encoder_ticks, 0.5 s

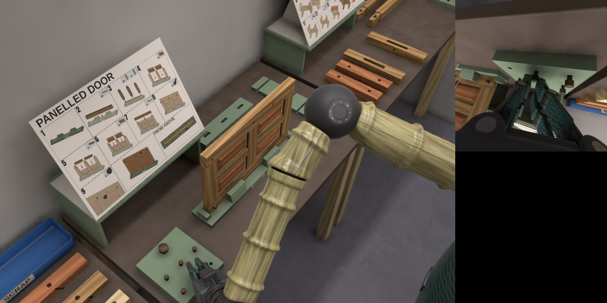R joints 115 -16 55 98 -109 -87 -39, 684 240 63, 74 -35 -57, 43 90 0, 12. Torso joints 562. Camera 285 661 1187, 38 -54 -75, -81 -58 0
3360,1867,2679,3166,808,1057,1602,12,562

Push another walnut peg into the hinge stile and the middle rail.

3386,1886,2707,3177,824,1046,1586,0,561
